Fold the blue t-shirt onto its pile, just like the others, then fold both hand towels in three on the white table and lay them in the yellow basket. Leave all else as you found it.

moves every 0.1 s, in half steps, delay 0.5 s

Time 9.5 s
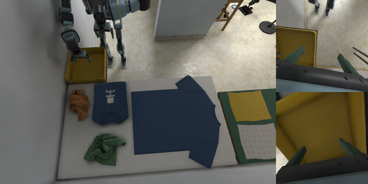C569 R383753416499600500400499506110e356707488 L436716449500600500600500495110e510655471

hold
R504488500
R510470500
R516456500
R516454502
R516452500
R514454500
R510466500
R504484500
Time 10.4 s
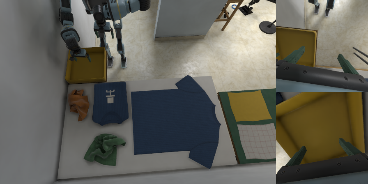C569 R384749416499600500400499506110e356706487 L436716449500600499600500495110e510655471

hold
hold
hold
B501501500
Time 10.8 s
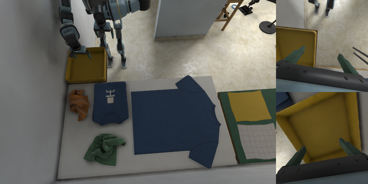C569 R387739416499600500400499506110e358703485 L436716449500600499600500495110e510655471

B503504501
B504507501
B506510501
B508512501
R502500500 B510515502
B511517502
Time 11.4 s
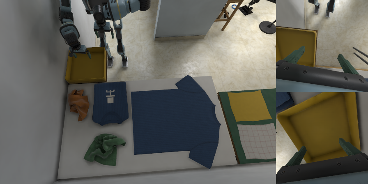C569 R387738416499600500400500506110e358702485 L436716449500600499600500495110e510655471

B513519503
B515522503
B516524503
B517526503
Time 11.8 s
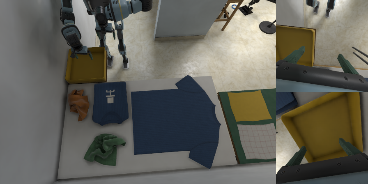C569 R392738413499600500400499505110e362702482 L441716447500600499600500495110e514655469

B518528504
B520530504
B521532504
B522533504
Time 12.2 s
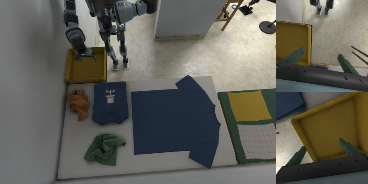C569 R401738407500600500400500505110e371702475 L449716441500600499600500496110e522655464

B523535505
B524536505
R500500500 B524537505
B525538505
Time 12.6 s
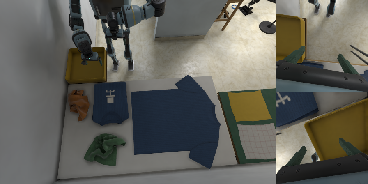C569 R414738399499600500400499503110e383702466 L462716433500600499600500497110e535655456

B526539505
B526540505
B526540505
B526541505
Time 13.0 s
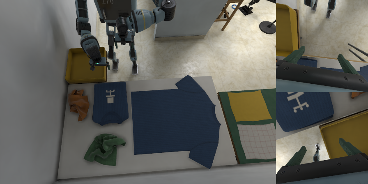C569 R431738388499600500400499502110e399702455 L478716422500600499600500498110e551655447

B527541505
B527540505
B526540506
B526540506
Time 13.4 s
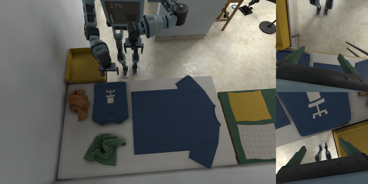C569 R449738376499600500400499501110e416702443 L496716411500600499600500500110e568655437

B526539505
B525538505
B525538505
B524537505
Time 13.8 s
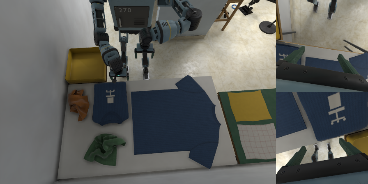C569 R469738364499600500400499499110e435702431 L516716400500600499600500501110e587655427

B523535504
B522533504
B521532504
B520531504
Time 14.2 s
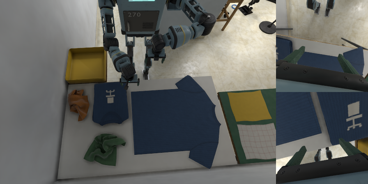C569 R489738353499600500400499497110e453702419 L534716390500600499600500503110e606655418

B519529504
B517526504
B516524503
B515522502
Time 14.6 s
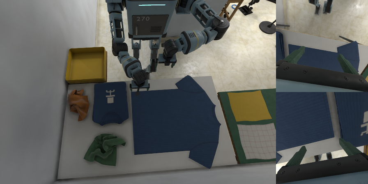C569 R506738343499600500400499496110e470702409 L552716380500600500600500504110e622655410

B513520502
B511518503
B510515502
B509512502
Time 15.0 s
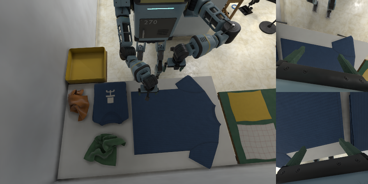C569 R521738335499600500400499495110e484702400 L566716373500600500600500506110e636655403

B507510501
B505507501
B503505501
hold
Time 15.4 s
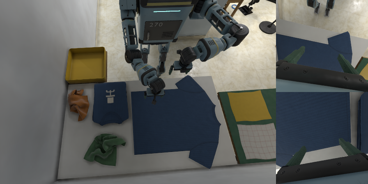C569 R531738330499600500400499494110e493702395 L576717368500600500600500506110e646655398

hold
hold
hold
hold
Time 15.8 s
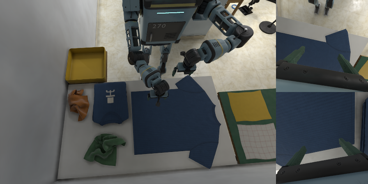C569 R536738327499600500400499494110e498702391 L581717365500600500600500507110e651655396

hold
R487506508500500500460 L509514505500500500460
R471514519500500500460 L519528510500500500460
R452524528500500500460 L530546518500500500460
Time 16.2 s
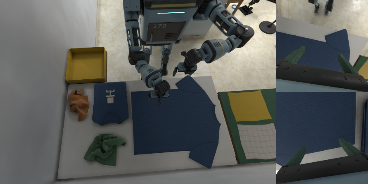C569 R537738327499600500400499494110e499702391 L581716365500600499600500507110e651655396

R443526535500500500460 L538556521500502500461
R437530538500502500470 L543564524
R437530538 L543564524
R436532540 L543564524
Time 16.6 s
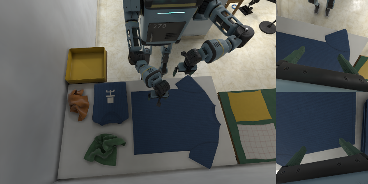C569 R535739328499600500400499494102e496705393 L583718366500600499600500507096e653656397

R436532540e435530538 L543564526
R437530538e421516532 L543564524
R437530538e411506531 L543562524
R436532540e411498533 L543564524502502500500
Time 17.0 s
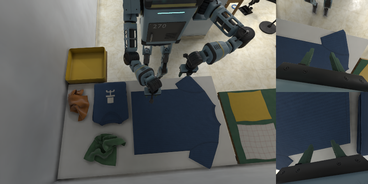C569 R523745335500600499400500494050e485716400 L591731370500600500600500506050e661663401

R439530539502500498500e413492533 L541562523
R450524530e430488525 L534548518
R465520524e455494522 L524536515
R483508510e480498512 L513518506
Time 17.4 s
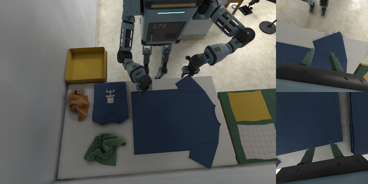C569 R511750343500600499400499494050e473720406 L599743375500600500600500506050e666668406

R494502503
hold
hold
hold
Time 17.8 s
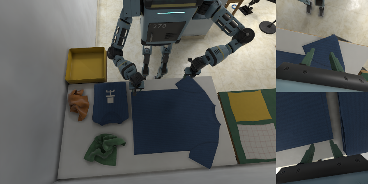C569 R498757351500600500400500494050e455719413 L608755380500600501600500505050e672673411

hold
R500508500 L500508500
R498518500 L500518500
R496528499500502500500 L500528502
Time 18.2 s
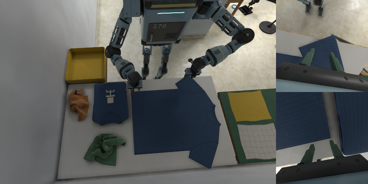C569 R496758352500600500400500494050e453718415 L609758380500600500600500505050e673674412

R494534499 L500534502
R494538499 L500536500
R496536499 L498536500498500502500
R496528499 L500530500
R496520499 L500520502
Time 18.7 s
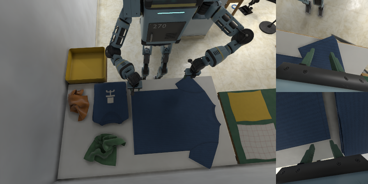C569 R495761352500600500400500495050e453719415 L609761380500600500600500505050e672676412

R498512500 L500510500
hold
hold
hold
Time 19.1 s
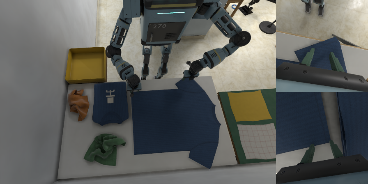C569 R494768352500600500400500495050e453721417 L609769381500600500600500505050e671680412

L500502500
R500504500 L500504500
R500506500 L500506500
R500508500 L500506500
R500506500 L500506500
R500506500 L500506500
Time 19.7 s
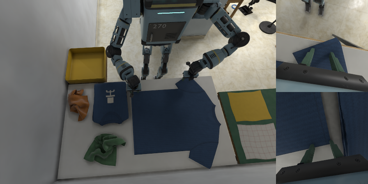C569 R494770352500600500400500495050e453721417 L609770381499600499600501505050e670680412

R500506500 L500506500
R500508500 L500506502
hold
hold
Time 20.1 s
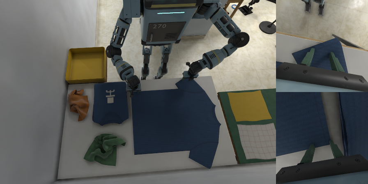C569 R494771352500600500400500495050e453721418 L609771380500600499600500505050e670681412

L500504500
R500506500
hold
R502506500500500500490 L498504500502500500490
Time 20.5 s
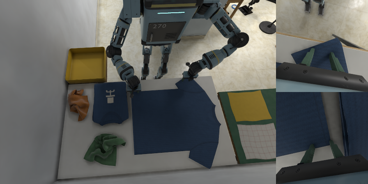C569 R494772352500600500400500495050e454721418 L609772381500600499600500505050e670681412

R506506501500500500490 L498504500502500500490
R508506501502500498490 L498504500500500500490
R506506501502500498500
hold
R502506500500500498490
hold
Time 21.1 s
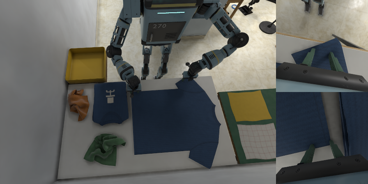C569 R494772352499600499400499495051e454722418 L609772381500600500600500505040e670681412

hold
R500506500500500500497
hold
hold
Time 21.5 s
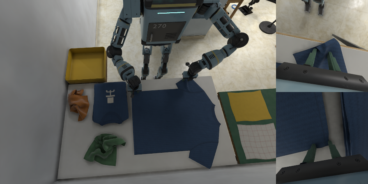C569 R495772352499600500400499495041e454722417 L609772380500600500600500505036e670682412

hold
R502506500502500498490 L500504500500500500490
R506506501 L498506500500500500490
R508506501500500500497
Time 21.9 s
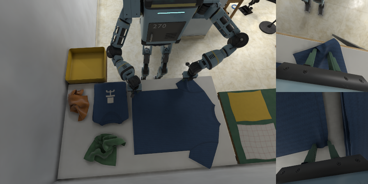C569 R495772352499600499400499496036e454722417 L609772380500600500600500505036e670682412

L500506502502498500497
hold
L500506502500500500500
R502506502
hold
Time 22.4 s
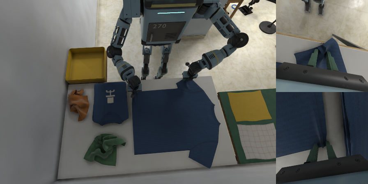C569 R495772352500600500400500496026e455722417 L609772380500600499600500505027e669682412

hold
R502506502502500498490 L500506500502500500490
R506506501
R510506501 L500504502500500500497
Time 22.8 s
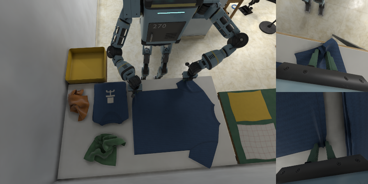C569 R496772352499600499400499496024e455722417 L608772380500600499600500505024e669682411

R508506501502500500497
hold
hold
hold
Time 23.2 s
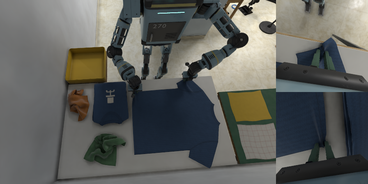C569 R496772352500600500400500496014e455722417 L608772380500600500600500505014e669682411

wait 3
R504506502500500500494 L500506500502500500494
R508506501500500500494 L500506500502500500494
R508506501 L500506502
hold
R502508502 L500506502500500500500
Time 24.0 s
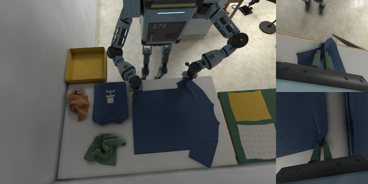C569 R497772352500600500400500496011e456722417 L608772380500600499600500505012e669682411

hold
hold
hold
R501498506 L499496506
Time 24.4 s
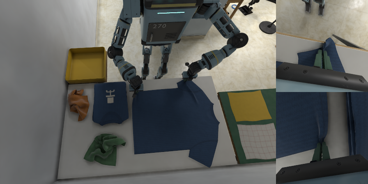C569 R498772352499600500400499496004e456722417 L608772380500600500600500505004e669682411

R498488512502498498500 L498488512
R498482518 L498482518
R497482524 L497482524502500498500
R498490530 L498490528
R496496532 L500496530
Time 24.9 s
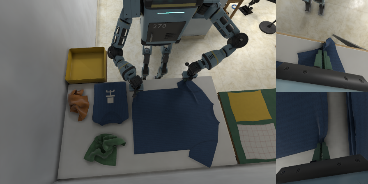C569 R498772352499600499400499496004e456722417 L608772380500600499600500505004e669682411

R498500534 L500500532
R500500534 L497500536
R497500536 L497500538
R497500538 L497500540
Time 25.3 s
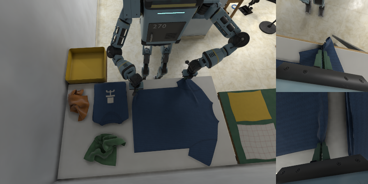C569 R498769356500600500400500495004e453723420 L607768385500600500600500505004e671680412

R499500542 L499500540
R496500544 L499500542
R496500546 L498500546
R498500546 L498500548
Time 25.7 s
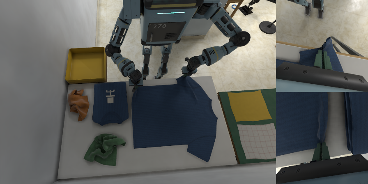C569 R498768362500600500400500495004e451724423 L607768391500600500600500505004e672681414

R498500548 L498500550
R497500552 L497500552
R497500554 L497500556
R497500554 L497500556e507508511
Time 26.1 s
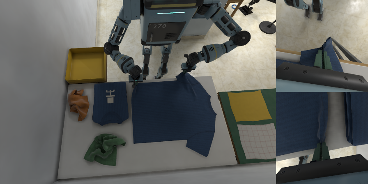C569 R497768372500600500400500495004e446725431 L606768401500600500600500505004e675682417

R498502546 L498500546e505506509
R498502534 L500500534e503506506
R500502518 L500502518
R499500506
